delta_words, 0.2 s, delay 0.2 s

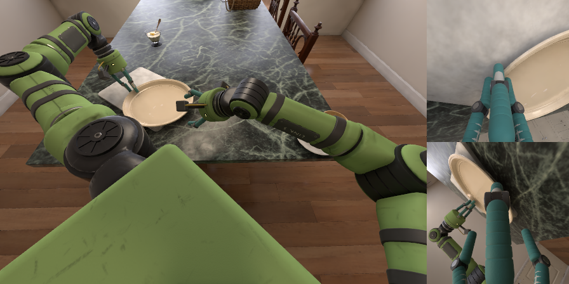R -61 349 335, -58 65 50, 49 76 -42, 85. L -352 419 525, 26 96 -12, 83 -16 54, 18. Camera 453, 0 86 52, 100 0 0

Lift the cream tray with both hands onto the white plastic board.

R right 10 up 26 near 8 tipaway 0 open 17 L left 65 down 1 near 6 tipaway 1 ccw 21 tipleft 1 close 18
